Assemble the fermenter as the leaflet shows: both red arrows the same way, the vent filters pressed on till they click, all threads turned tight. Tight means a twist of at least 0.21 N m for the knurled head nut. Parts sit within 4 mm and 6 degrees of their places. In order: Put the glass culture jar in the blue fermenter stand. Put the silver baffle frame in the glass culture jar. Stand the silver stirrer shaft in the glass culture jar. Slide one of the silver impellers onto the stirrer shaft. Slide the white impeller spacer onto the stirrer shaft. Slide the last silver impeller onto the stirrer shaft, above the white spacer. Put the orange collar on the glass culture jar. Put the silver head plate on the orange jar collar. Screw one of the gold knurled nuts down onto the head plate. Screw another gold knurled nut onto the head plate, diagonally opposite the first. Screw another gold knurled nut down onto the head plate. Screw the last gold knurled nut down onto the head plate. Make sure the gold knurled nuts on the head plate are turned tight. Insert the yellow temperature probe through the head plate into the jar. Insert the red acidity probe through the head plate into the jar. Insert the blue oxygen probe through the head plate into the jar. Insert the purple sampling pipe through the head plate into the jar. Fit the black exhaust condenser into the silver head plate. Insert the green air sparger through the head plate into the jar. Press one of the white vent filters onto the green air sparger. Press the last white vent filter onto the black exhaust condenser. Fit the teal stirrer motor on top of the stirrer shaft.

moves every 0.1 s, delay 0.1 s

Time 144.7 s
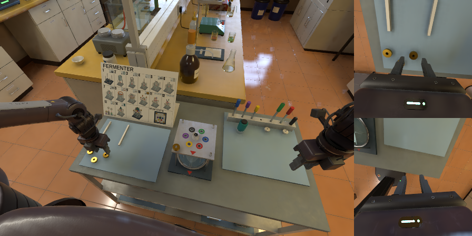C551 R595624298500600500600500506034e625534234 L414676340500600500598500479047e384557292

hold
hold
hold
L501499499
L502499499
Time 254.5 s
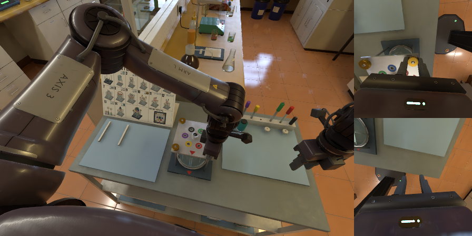C551 R594623298500600500600500506034e624534234 L531643319500600500462500408026e466536322

L499499499500547500500
L499500499500557499500
L499500499500555499500
L498499499500534500500
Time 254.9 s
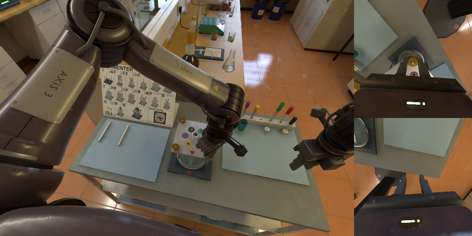C551 R594623298500600500600500506034e624534234 L531643319501600500412501453027e468532320

L498499500500512500500
hold
hold
L498499499501501500512
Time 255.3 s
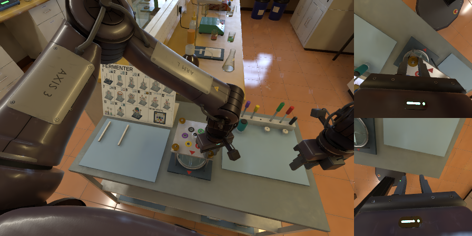C551 R594623298500600500600500506034e624534234 L531643319500600500405500470026e469529319

hold
hold
hold
hold
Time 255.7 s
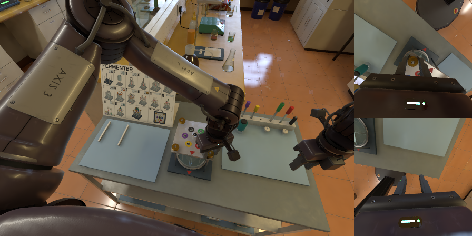C551 R594623298500600500600500506034e624534234 L531643319500600500404500470038e469529319

hold
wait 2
L499489499
L499479500500499500500
L496473503500495500500
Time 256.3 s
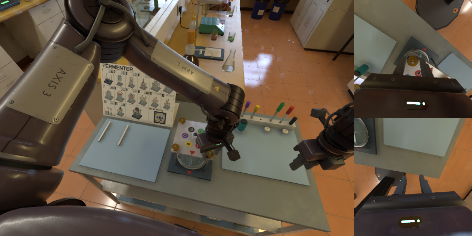C551 R594623298500600500600500506034e624534234 L531643319500600500404500471038e469528318

L494474507500489500500
L490483514500479500500
L486492520500469500500
L483496522500465500500e486505505
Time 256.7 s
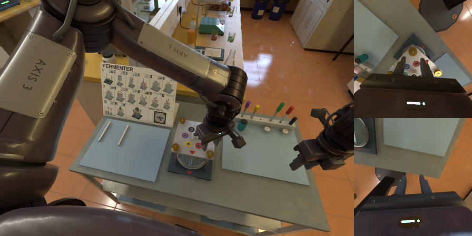C551 R594623298500600500600500506034e624534234 L529632322500600501409501459038e463523318

L483497523500465500503
L484497522500465500500
L484497521500465500500
L484496522500466500500
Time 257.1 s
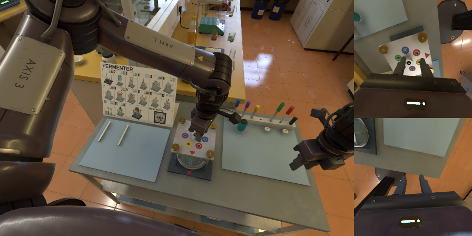C551 R594623298500600500600500506034e624534234 L522630333500600500448500414038e456526320

L484496523500466500504
L484497522500465500500
L484497522500465500500
L484496522501465500500
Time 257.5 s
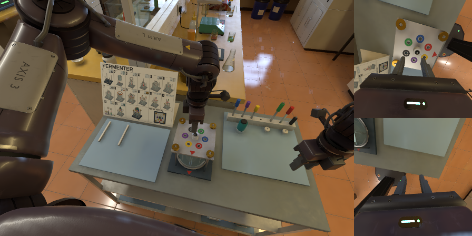C551 R594623298500600500600500506034e624534234 L516629344500600500500500400042e450529322

L484496523501465500500
L484497522500466500500
L485500520500468500500
L489513514500477500500
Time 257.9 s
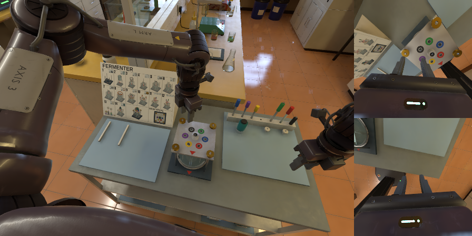C551 R594623298500600500600500506034e624534234 L509627354500600500551500414042e446533323

L493527507500487500500e506517504
L497529503e507514503
L499522500501499499500
L499517498
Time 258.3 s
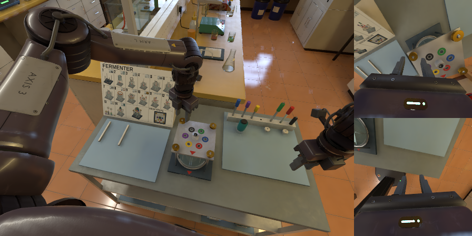C551 R594623298500600500600500506034e625534234 L506635358500600499570500429042e446539324

L498514499
L499508499
hold
hold
